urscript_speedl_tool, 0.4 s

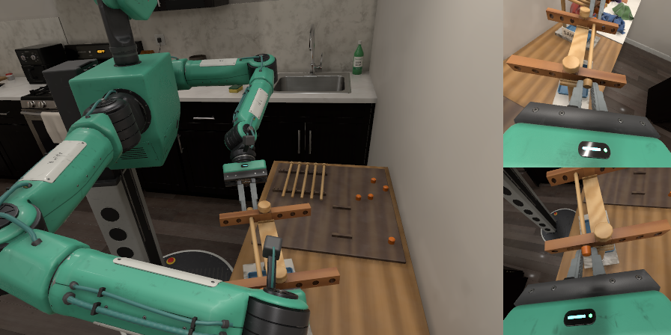R -15 472 342, -7 71 70, 100 0 9, 17. L -41 470 601, 8 55 -83, -99 0 -10, 17. Base. Camera 1504, -4 51 86, 100 8 0

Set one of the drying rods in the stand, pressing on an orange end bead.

speedl(in_tool([0.011, -0.001, 0.009, 0.00, 0.00, 0.00]), a=5) # right
rq_move(255) # right
speedl(in_tool([0.011, 0.001, 0.018, 0.00, 0.00, 0.00]), a=5) # left
rq_move(255) # left
set_base([0.000, 0.000, 0.000])
